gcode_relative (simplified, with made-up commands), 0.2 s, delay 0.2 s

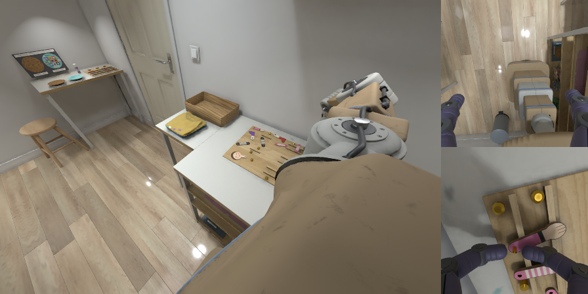R 62 -785 18, 7 -2 -100, 23 97 0, 16, tips 0 -16 130, 0 16 131. L 384 142 410, 0 0 -100, 0 -100 0, 126, tips 0 75 146, 0 -74 147. Base. Head -50 45. Camera 71 -66 585, 45 -54 -71, -77 -64 0

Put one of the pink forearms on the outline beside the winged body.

T1 G91 G1 X1.3 Y0.4 Z-0.8 A0.0 B0.0 C0.0 S4.8
T1 M100 (thumb) 0.0 3.0 0.0
T1 M100 (index) 0.0 -2.6 -0.1
